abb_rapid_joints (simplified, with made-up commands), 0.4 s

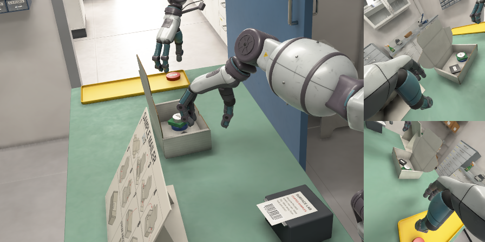R joints 43 78 -46 85 110 -52 -51, 607 -585 977, 1 0 -100, 74 68 1, 80, tips 21 8 153, 30 108 155, 6 108 154. L joints 74 37 -78 113 41 -64 49, 644 -29 1037, 8 -5 -100, -86 50 -9, 68, tips 21 -14 153, 30 -102 155, 6 -103 154. Torso joints 565. Base. Camera 951 1029 1675, -19 -85 -50, -96 27 -9
T_ROB_R: MoveAbsJ [43.0,77.8,-46.3,85.0,109.7,-51.6,-51.3], v10, fine, tool0;
T_ROB_R: g_MoveTo 79.6;
T_ROB_R: Set_thumb [21.2,7.9,153.4];
T_ROB_R: Set_index [29.7,107.8,154.6];
T_ROB_R: Set_middle [5.6,107.9,154.3];
T_ROB_L: MoveAbsJ [74.0,37.0,-78.0,113.0,41.4,-64.3,48.7], v10, fine, tool0;
T_ROB_L: g_MoveTo 67.7;
T_ROB_L: Set_thumb [20.9,-14.0,153.1];
T_ROB_L: Set_index [30.2,-101.6,154.9];
T_ROB_L: Set_middle [5.6,-102.5,154.3];
Set_torso [565.0];
Set_base [0.0,0.0,0.0];

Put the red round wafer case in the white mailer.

T_ROB_R: MoveAbsJ [45.1,75.4,-45.3,69.9,115.8,-60.5,-66.5], v300, fine, tool0;
T_ROB_R: g_MoveTo 80.0;
T_ROB_R: Set_thumb [21.3,7.7,153.3];
T_ROB_R: Set_index [29.7,107.8,154.5];
T_ROB_L: g_MoveTo 68.0;
T_ROB_L: Set_thumb [21.0,-13.7,153.1];
T_ROB_L: Set_index [30.2,-101.8,154.9];
T_ROB_L: Set_middle [5.6,-102.7,154.3];
